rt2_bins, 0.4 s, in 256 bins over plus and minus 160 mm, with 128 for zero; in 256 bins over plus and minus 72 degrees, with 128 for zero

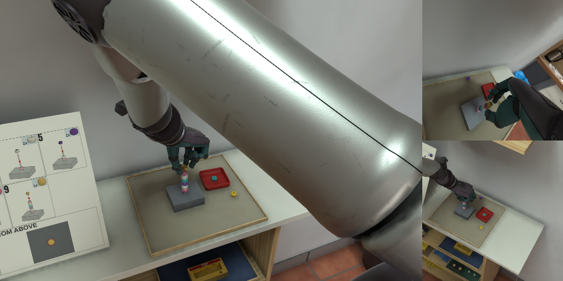R 616 -61 118, 0 0 -100, 39 -92 0, 21, tips 15 29 124, 24 65 125, 6 65 125, -10 40 65, -21 39 59. Camera 70 244 630, 67 -47 -57, -56 -83 2

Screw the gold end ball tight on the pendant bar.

0 128 127 128 127 128 203 200 128 128 128 128 128 128 128 128 128 128 128 128 128 128 128
